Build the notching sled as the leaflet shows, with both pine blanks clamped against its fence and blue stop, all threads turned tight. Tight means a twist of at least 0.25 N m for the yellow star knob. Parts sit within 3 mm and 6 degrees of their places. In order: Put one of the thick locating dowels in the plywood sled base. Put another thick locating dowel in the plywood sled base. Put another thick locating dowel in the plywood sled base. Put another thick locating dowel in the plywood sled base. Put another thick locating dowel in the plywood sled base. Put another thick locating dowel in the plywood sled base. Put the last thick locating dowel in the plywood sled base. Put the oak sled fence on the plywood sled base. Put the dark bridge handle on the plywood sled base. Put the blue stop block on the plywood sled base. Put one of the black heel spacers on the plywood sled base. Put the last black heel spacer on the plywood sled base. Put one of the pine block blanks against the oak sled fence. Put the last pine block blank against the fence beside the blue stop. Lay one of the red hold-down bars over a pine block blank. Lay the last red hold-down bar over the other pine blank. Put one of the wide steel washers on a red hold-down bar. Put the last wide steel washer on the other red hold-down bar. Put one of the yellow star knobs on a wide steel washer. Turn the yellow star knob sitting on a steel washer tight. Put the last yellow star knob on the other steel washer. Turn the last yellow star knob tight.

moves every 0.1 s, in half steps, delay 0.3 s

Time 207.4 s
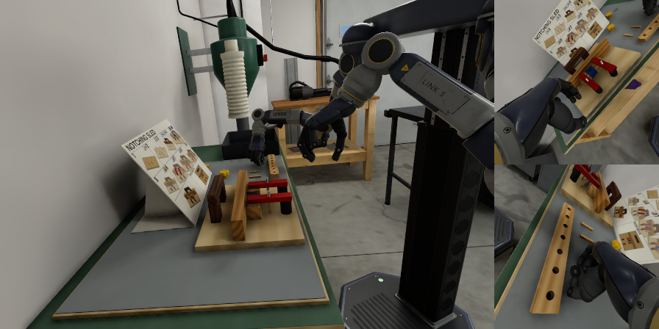C520 R502602535499600498471497404014t517525606i517566608m506544574r490540566l479539560e577557535 L536550396500600499594500466038t515480624i524427625m507427625r490460566l479461560e599545338

Rt500503499i500497498m500500497r500500497l501500497
Ri500496499
Rt500503499m500500497r500500497
Rm500500497r500500497l500500498
hold
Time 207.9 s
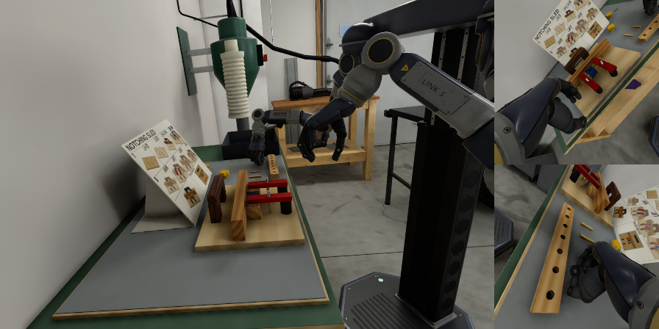C520 R502602535499600497471497404012t517527606i518565607m506544572r490540564l479539558e577557535 L536550396500600499594500466038t515480624i524427625m507427625r490460566l479461560e599545338

Rm500500497r500500497l500500498
Rm500500497l500501498
R502504498r499501498
R502500498r499502500
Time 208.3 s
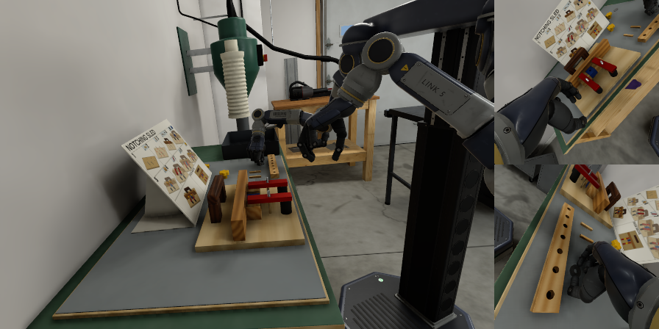C520 R502602535499600497471497404012t517527606i517565608m506544569r490540561l479539555e577557535 L536550396500600499594500466038t515480624i524427625m507427625r490460566l479461560e599545338

R502494494i501495498m500500501l500500501
R504482488m500500502r500501502
R504470476i501494498r500500501
R504464450i501495498m500500499r500500499l501500499
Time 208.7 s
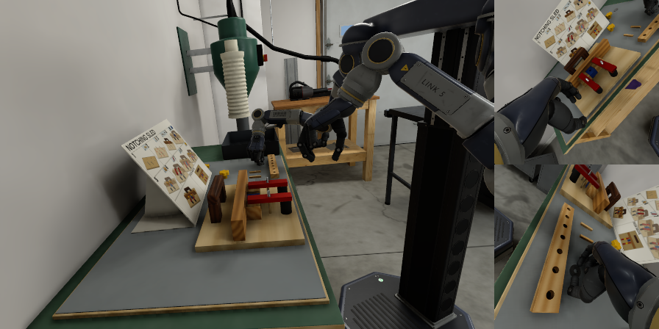C520 R502602535499600497471497404012t517527606i517565608m506544566r490541559l478541554e577557535 L536550396500600499594500466038t515480624i524427625m507427625r490460566l479461560e599545338

R503462424m500500497r500501497l501501498
R503464400
R503468384m500501498l500501498e504522470
R503470380t500503498i501494497
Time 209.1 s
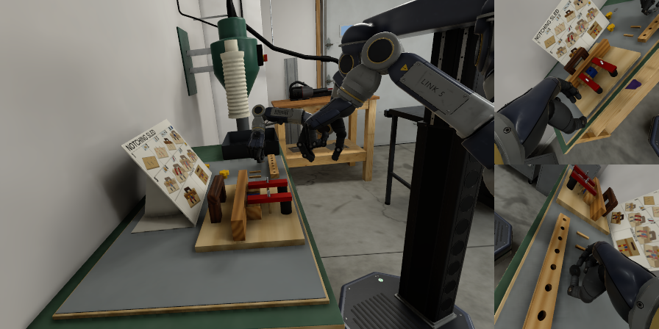C520 R502595526499600497471497404012t517528607i518565608m506544567r490542560l479540554e578559533 L536550397500600499594500466038t515480624i524427625m507427625r490460566l479461560e599545338

R503470378500500500500r500500499
R503470376t500502498m500500499
R505470378i501495498
R503470378e472502482
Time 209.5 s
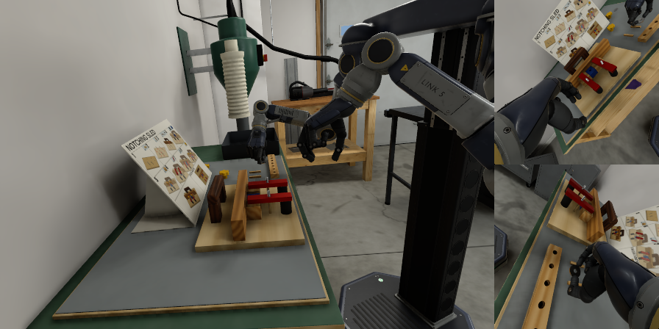C520 R503588501499600498471498404012t517528607i518565608m506545564r490542557l478542552e578564527 L536550396500600499594500466038t515480624i524427625m507427625r490460566l479461560e599545338

R503470378e462496486
R503470380t499503498i501494497e454492484
R503472380t499504498i501493497r500501499e448488479
R503476386t500505498i502492496e446486477
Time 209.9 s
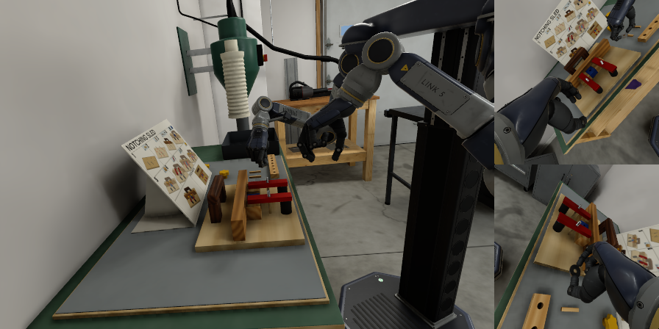C520 R503582473500600498471498404012t517528606i518565608m506545563r490542557l478542552e574566521 L536550396500600499594500466038t515480624i524427625m507427625r490460566l479461560e599545338

R503484402t501506497i502491496l500500499
R503496428t501507496i502490495
R502504454t500508496
R502508478t500507497m500500499
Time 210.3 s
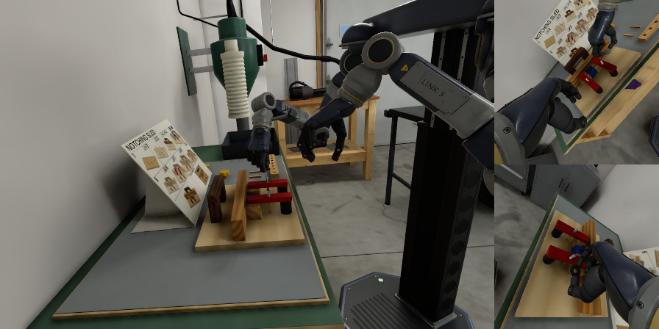C520 R503576447500600498471498404012t517528607i518565608m506545563r490543556l478542551e562563517 L536550396500600499594500466038t515480624i524427625m507427625r490460566l479461560e599545338

R502510494t500504498i501493497
R502506500t500502498i500495497
Ri500495498
Rm500500501l500500501
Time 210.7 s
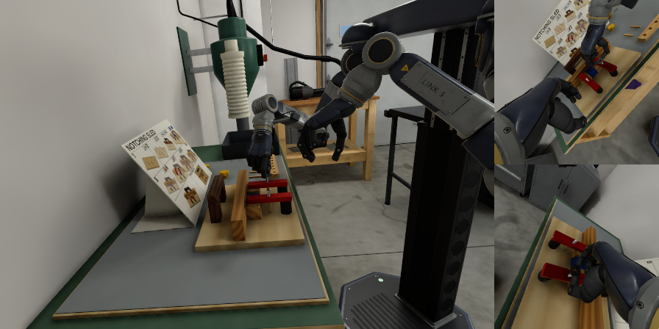C520 R504578438499600498471498404012t517528607i518565608m506545563r490543556l478542551e558562513 L536550396500600499594500466038t515480624i524427625m507427625r490460566l479461560e599545338

hold
hold
hold
R502500502
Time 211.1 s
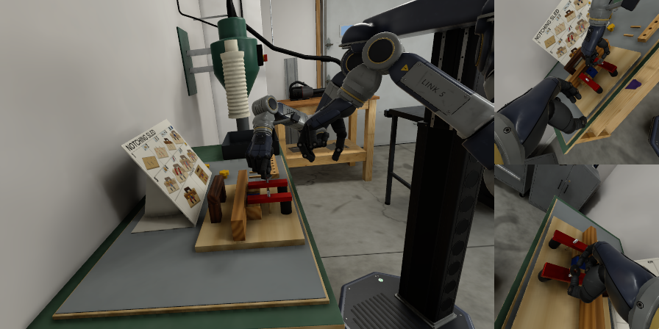C520 R503578438499600498471498404012t517528607i517565608m506545563r490543556l478542551e558563512 L536550396500600499594500466038t515480624i524427625m507427625r490460566l479461560e599545338

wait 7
R504498502
R502498504
R502500508
R502500508
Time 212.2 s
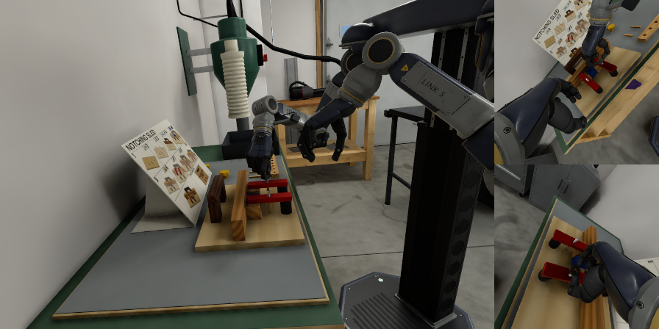C520 R503578439499600498471498404012t517528606i517565608m506545563r490543556l478542551e558563512 L536550396500600499594500466038t515480624i524427625m507427625r490460566l479461560e599545338

R502502504
R502504500
R502504500
R502504500i501494497l501500500
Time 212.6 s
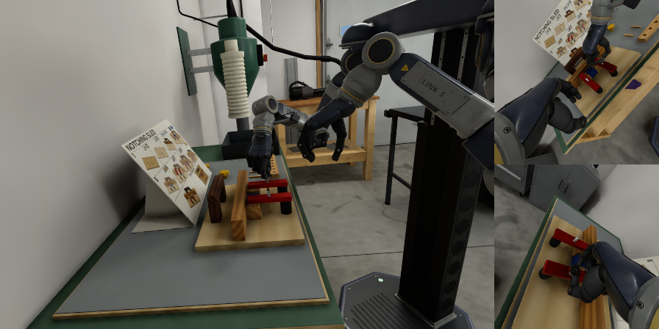C520 R504578440499600498471497404012t517528606i517565608m506545563r490543556l478542551e559563513 L536550396500600499594500466038t515480624i524427625m507427625r490460566l479461560e599545338

Rt500503498
R502498500t500504498i502492497
Rt500505498m500500499
hold
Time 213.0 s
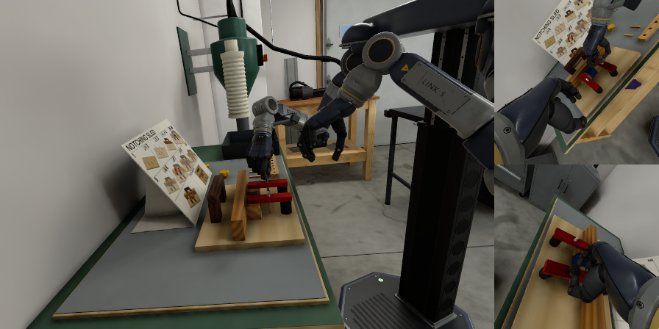C520 R503579440499600497471497404012t517528606i517565608m506545563r490543556l478542551e560563513 L536550396500600499594500466038t515480624i524427625m507427625r490460566l479461560e599545338

Ri501492496
Rt500505497
hold
Rt500503498i501494498m500501500l500500499
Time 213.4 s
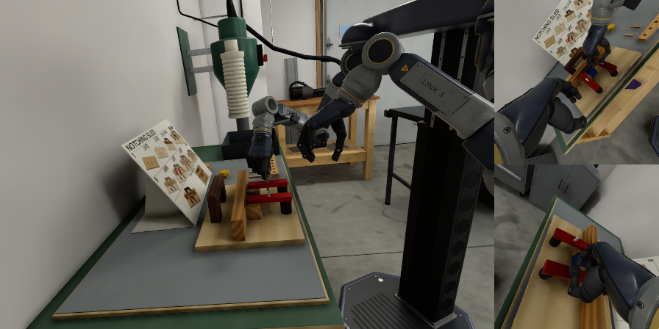C520 R503579440499600498471498404012t517528607i518565608m506545563r490543556l478542551e559563513 L536550396500600500594500466038t515480624i524427625m507427625r490460566l479461560e599545338

R500496500t500502498i501495498
R500492500m500500501
R500496500l500500501
hold
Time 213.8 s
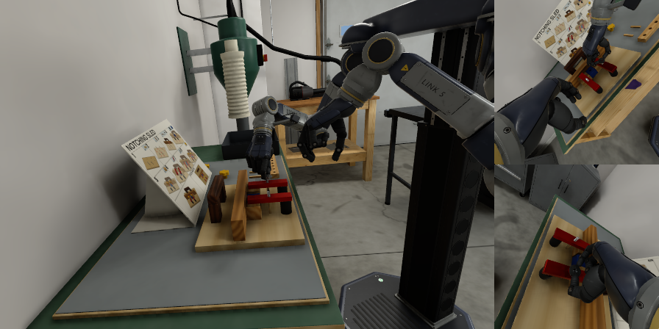C520 R503579440499600498471498404012t517528607i518565608m506545562r490543556l478542551e559563513 L536550396500600499594500466038t515480624i524427625m507427625r490460566l479461560e599545338

R502502500
R502504500
R502504500
R502504500
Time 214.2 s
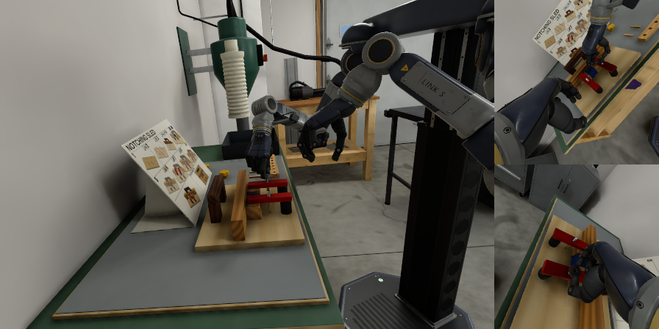C520 R503578440499600498471498404012t517528607i518565608m506545563r490543556l478542551e559563513 L536550396500600499594500466038t515480624i524427625m507427625r490460566l479461560e599545338

R502506500
R502510500
R504510500
R504510502
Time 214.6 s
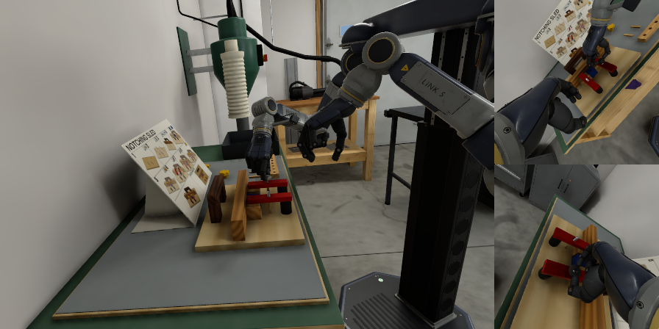C520 R503580440499600498471498404012t516528607i518565608m506545563r490543556l478542551e559563513 L536550396500600499594500466038t515480624i524427625m507427625r490460566l479461560e599545338

R504510502t501503498i501494497l501500500
Ri501493497
R504502500t501505498i501492496
R502498500t501506497i501491495m500500499
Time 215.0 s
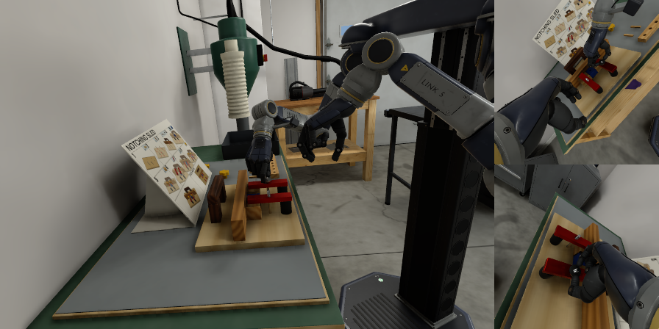C520 R503582440499600498471497404012t516528606i518565608m506545563r490543556l478542551e561564512 L536550396500600499594500466038t515480624i524427625m507427625r490460566l479461560e599545338

hold
Ri502491496
Rl500500499
hold
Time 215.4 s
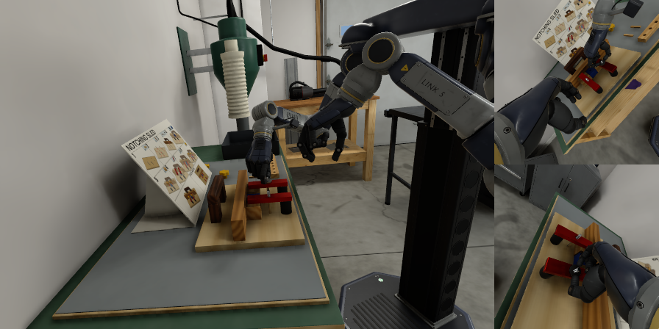C520 R503582440499600498471498404012t516528607i517565608m506545563r490543556l478542551e561564512 L536550396500600499594500466038t515480624i524427625m507427625r490460566l479461560e599545338

hold
Rt501504498i501494497
Rt500501500i500499500
Rt500499500i500501500l500500501
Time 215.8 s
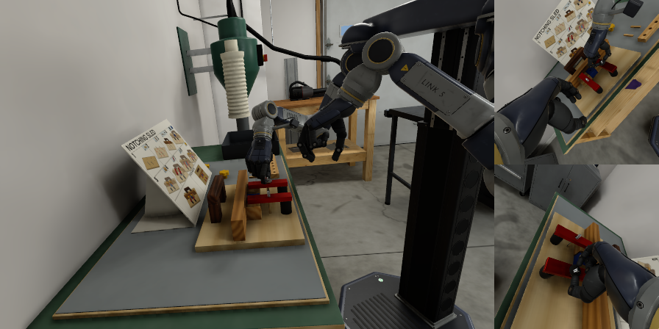C520 R503582440499600498471498404012t516528607i518565608m506545562r490543556l478542551e561564512 L536550396500600499594500466038t515480624i524427625m507427625r490460566l479461560e599545338

Rt500497500i500503500
Rt499495502i499504500
Rt500494500i499507500m500499504r500498503l501498502
Rm500499506r500497504l500499503
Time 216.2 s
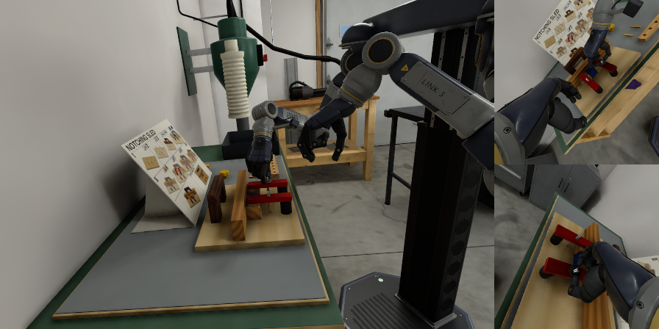C520 R503582440499600498471498404013t516527607i518565608m506545562r490543556l478542551e561564512 L536550396500600499594500466038t515480624i524427625m507427625r490460566l479461560e599545338

Rm500500506r500498507l501498506
Rm500500506
Rm500500506r500500504l500500503
R504496500r500500502l500500502
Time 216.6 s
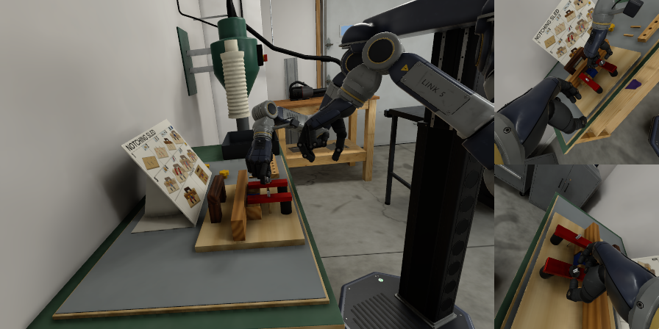C520 R503582440499600498471498404022t516521607i517572608m506544567r490541559l478540554e561564512 L536550396500600499594500466038t515480624i524427625m507427625r490460566l479461560e599545338

R502490500r500500502
R498482506500502500500r500500502
R492474518498508498500l501500501
R482470536498514500500
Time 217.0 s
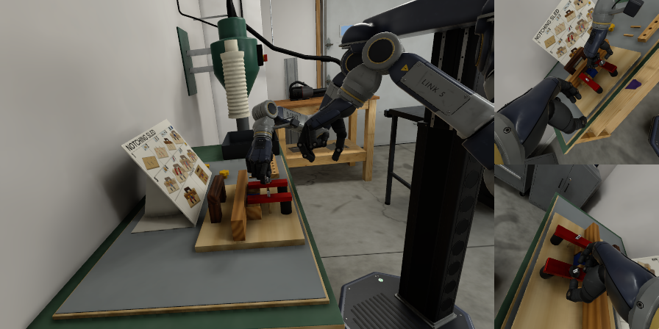C520 R503582440499600498471498404022t517521607i517573608m506544574r490540564l478539558e561564512 L536550396500600499594500466038t515480624i524427625m507427625r490460566l479461560e599545338

R465476562500522500500
R453484584502530500500
R443492599500538500500
R437498607500542500500e510492526
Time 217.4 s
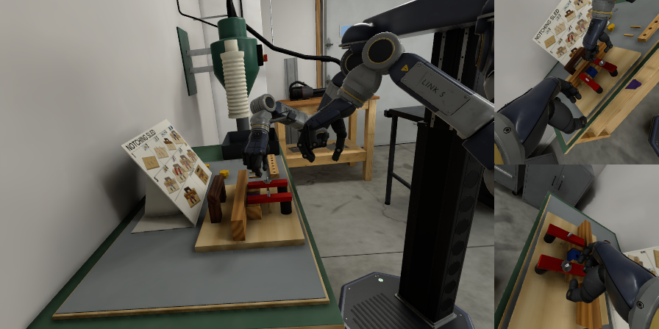C520 R500577445499600497463497407023t517521607i517573608m506544574r490540566l479539559e560563513 L536550396500600500594500466038t515480624i524427625m507427625r490460566l479461560e599545338

R435500609500542500500
R435500609502542500500
R437500609502542500500
R437498609502544500500
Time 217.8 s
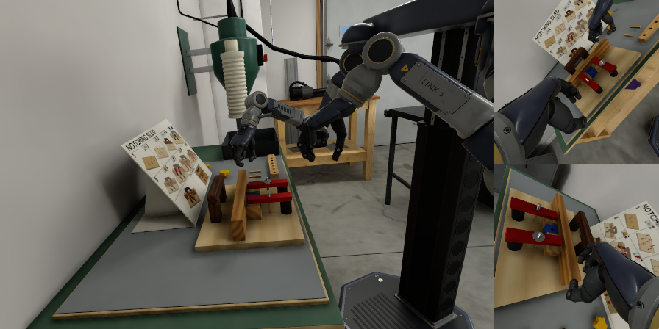C520 R486575468499600497437497422023t517521607i517573608m506544574r490540566l479539559e562562518 L536550396500600500594500466038t515480624i524427625m507427625r490460566l479461560e599545338

R437498609500544502500e484478524
R435500609500542502500
R435500609502542502500
R437500607502542500500
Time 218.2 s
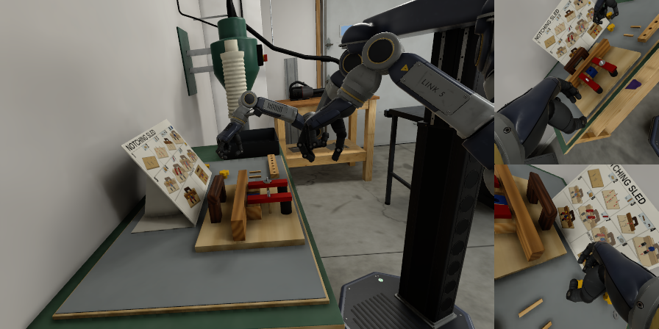C520 R471576492499600498415498447023t516521607i517573608m506544574r490540566l479539559e561559523 L536550396500600499594500466038t515480624i524427625m507427625r490460566l479461560e599545338

R437498607502542500500
R437504605502542502500e464460514
R441520597502542502500e466462508
R447540587502542502500e466468498
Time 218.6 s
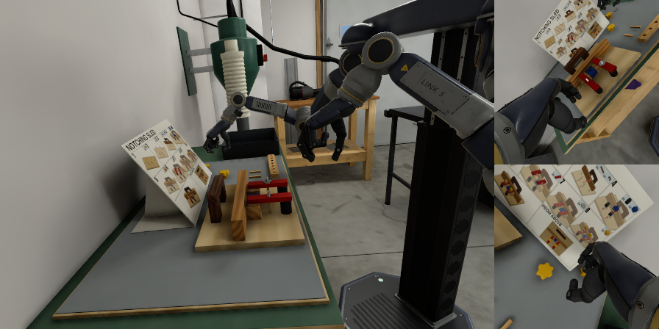C520 R456576518499600498403499477023t516521607i517573608m506544574r490540566l479539559e555553527 L536550396500600499594500466038t515480624i524427625m507427625r490460566l479461560e599546338

R455562574502542502500
R463574560502538502500
R474572542502528502500
R484560526502520502500
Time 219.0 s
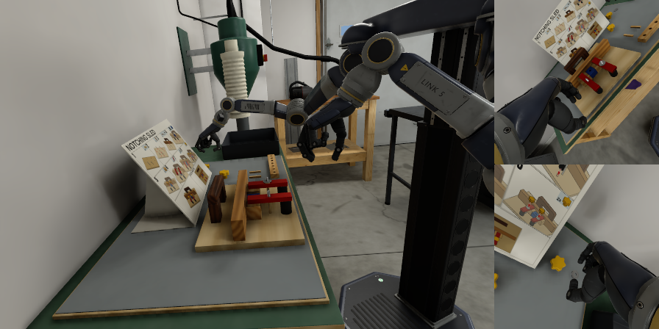C520 R443583539499600499400499509023t516521607i517573608m506544574r490540566l479539559e547544529 L536550397500600499594500466038t515480624i524427625m507427625r490460566l479461560e599545338

R494538512504512502500
R500518502
R502506498
hold
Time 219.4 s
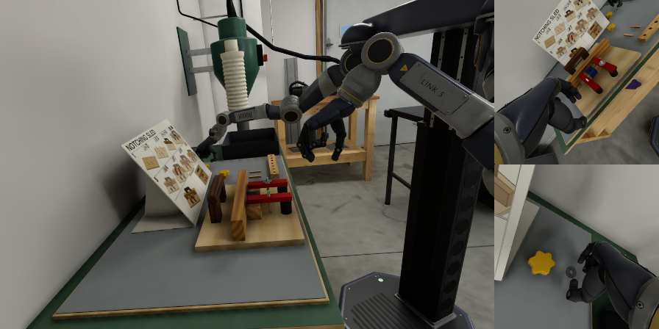C520 R438598548499600499404499529023t516521607i517573608m506544574r490540566l479539559e540540524 L536550396500600499594500466038t515480624i524427625m507427625r490460566l479461560e599545338

hold
hold
hold
hold
R502496496
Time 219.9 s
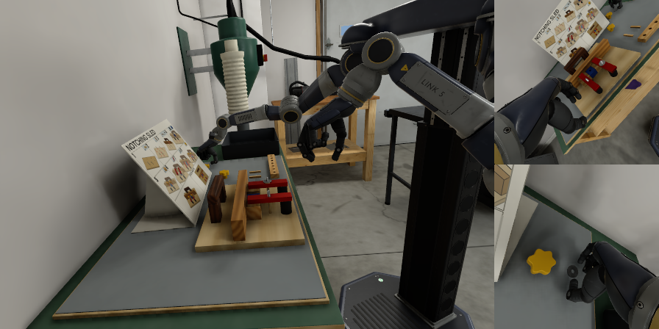C520 R437600548498600501405498530023t516521607i517573608m506544574r490540566l479539559e540540523 L536550397500600499594500466038t515480624i524427625m507427625r490460566l479461560e599545338

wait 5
R504496498
hold
hold
hold
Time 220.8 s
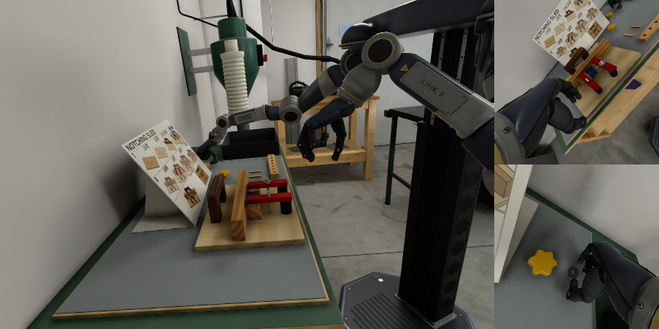C520 R437599548498600501404498530023t516521607i517573608m506544574r490540566l479539559e539540523 L536550397500600499594500466038t515480624i524427625m507427625r490460566l479461560e599545338

R502504498
R500510498
R500512498
R502510498
R504506498
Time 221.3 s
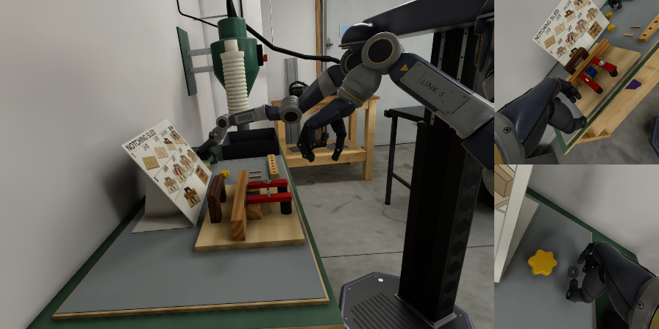C520 R437600548498600501404498530023t516521607i517573608m506544574r490540566l479539559e539540523 L536550397500600499594500466038t515480624i524427625m507427625r490460566l479461560e599545338

R504506498t500499500i499501500
hold
Rt501505500i500495500
hold
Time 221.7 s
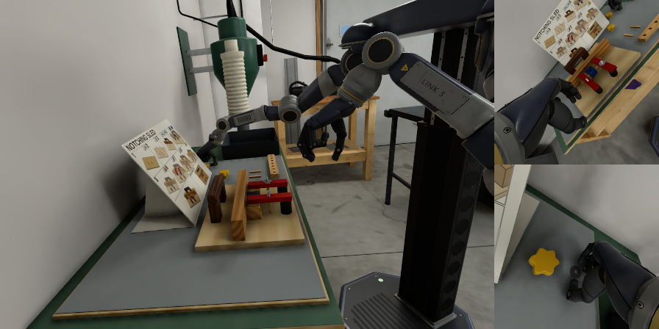C520 R437602548498600501405497530022t516521606i517573608m506544574r490540566l479539559e538539522 L536550396500600499594500466038t515480624i524427625m507427625r490460566l479461560e599545338

R506504498
Ri501495500
hold
R504506498t500502500i500495500
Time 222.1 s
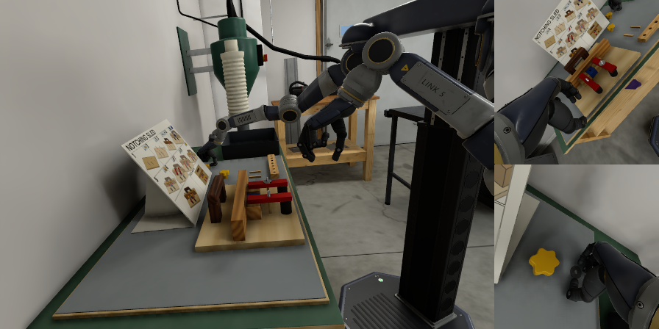C520 R437602548498600501404498530018t517523606i517569607m506544574r490540566l479539559e538539522 L536550396500600499594500466038t515480624i524427625m507427625r490460566l479461560e599545338

R504504498t500503501i500495501
hold
Rt500501500i500499499
Rt501503498i501497498m500500497r500500497l500500498
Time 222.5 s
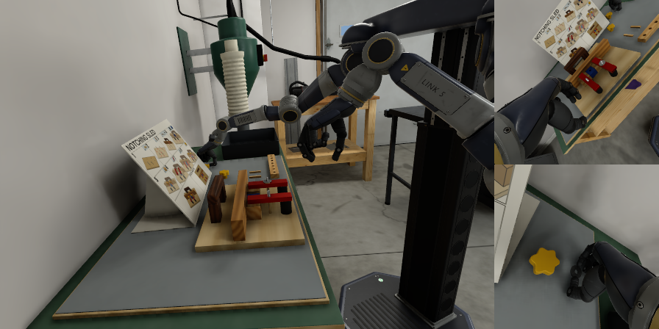C520 R437602548498600501405498530014t517526606i518565607m506544574r490540566l479539559e538539522 L536550396500600499594500466038t515480624i524427625m507427625r490460566l479461560e599545338

hold
Rt501504499i501495499m500500497r500500497l500500497
Rm500500497r500500497
Rm500500497r500500497l501500498
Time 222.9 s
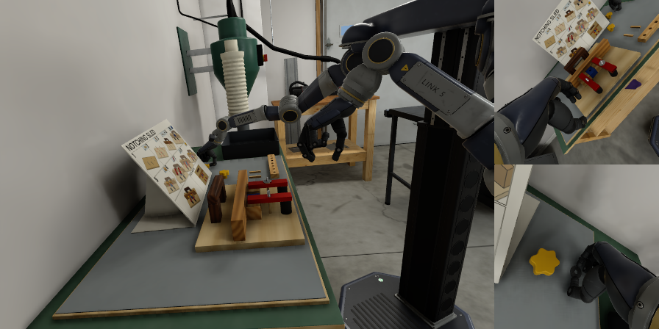C520 R437602548498600501405498530012t517526606i518564608m506544573r490540566l479539559e538539522 L536550396500600499594500466038t515480624i524427625m507427625r490460566l479461560e599545338

Rm500500497r500500497l501501498
hold
Rm500500497r500501497l500500498
R504504498t501505497i501493497l500500498
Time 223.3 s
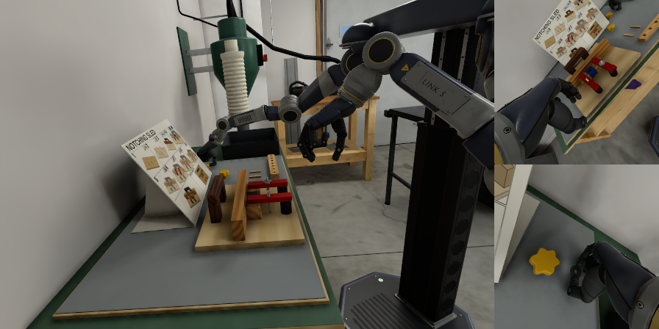C520 R437602548498600501405498530012t517527607i518564608m506544569r490540562l479539556e538539522 L536550396500600499594500466038t515480624i524427625m507427625r490460566l479461560e599545338

R504502498t501508496i502490496m500501498l500501498
R504494498t501509496i502489495m500501498r499501498
R506476494500496500500l500501499
R510454486500492502500i501490495
R518430472500486502500m500500499r500501499l500501499
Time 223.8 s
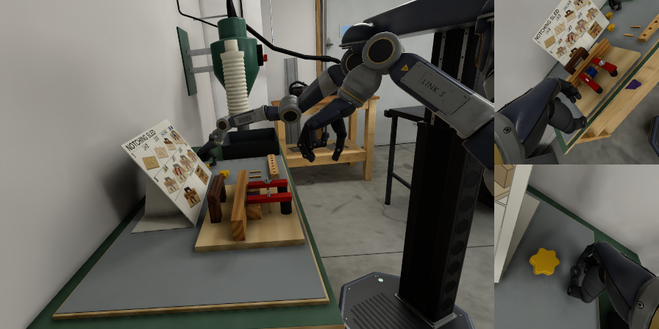C520 R437602548498600501404498530012t517527607i518564608m506544565r491541558l479540553e538539522 L536550396500600499594500466038t515480624i524427625m507427625r490460566l479461560e599545338

R524416456500478500500
R531412440500470498500
R539418426498464498500
R545438412498464500500e524518506
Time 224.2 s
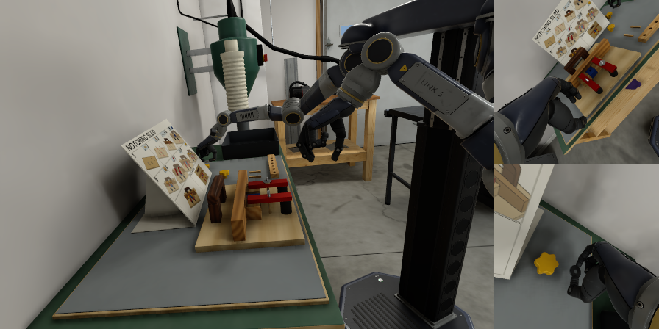C520 R439593544497600501403497524012t517527607i518564608m506545563r490542557l478542552e543543525 L536550397500600499594500466038t515480624i524427625m507427625r490460566l479461560e599545338

R551460400500464500500e524522500
R557480391500462498500e524530490
R559492385498462498500e522532484
R559498383498462498500e520530480
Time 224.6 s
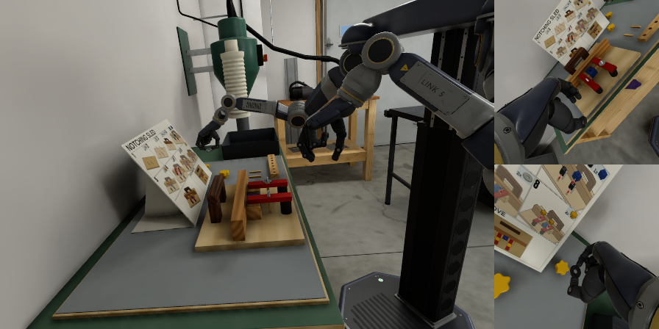C520 R446576529496600500400496499012t517527607i518564608m506545563r490543556l478542551e549547527 L536550396500600499594500466038t515480624i524427625m507427625r490460566l479461560e599545338

R559500383500462498500e516526478
R559500381498462498500e512522478
R559500381498462498500e508518478
R559498383500462500500e504514478
